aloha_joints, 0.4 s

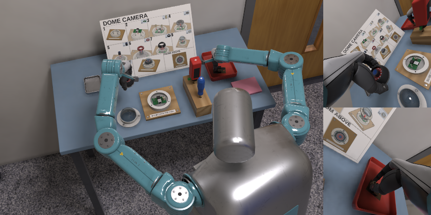R joints 101 46 -97 86 53 -73 81, 649 -330 33, 0 0 -100, 84 -55 0, 3, tips 15 33 125, 16 57 126, 6 44 72. L joints 107 23 -75 62 86 -70 0, 678 117 193, 0 0 -100, -78 62 0, 55, tips 15 -11 124, 24 -82 126, 6 -81 125. Torso joints 224. Base. Camera -343 524 1487, 51 -28 -81, -53 -85 -4
[1.865, 0.410, -1.305, 1.075, 1.500, -1.229, -0.007, 0.58, 0.015, -0.011, 0.124, 0.024, -0.082, 0.126, 0.006, -0.081, 0.125, 1.763, 0.805, -1.700, 1.492, 0.931, -1.281, 1.407, 0.03, 0.015, 0.033, 0.125, 0.016, 0.057, 0.126, 0.006, 0.044, 0.072, 0.224, 0.000, 0.000, 0.000]

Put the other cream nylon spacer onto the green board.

[1.867, 0.410, -1.304, 1.077, 1.500, -1.230, -0.007, 0.42, 0.016, -0.026, 0.123, 0.023, -0.075, 0.125, 0.006, -0.072, 0.123, 1.897, 0.823, -1.669, 1.543, 1.028, -1.395, 1.338, 0.00, 0.015, 0.034, 0.124, 0.016, 0.056, 0.125, 0.006, 0.044, 0.072, 0.224, 0.000, 0.000, 0.000]
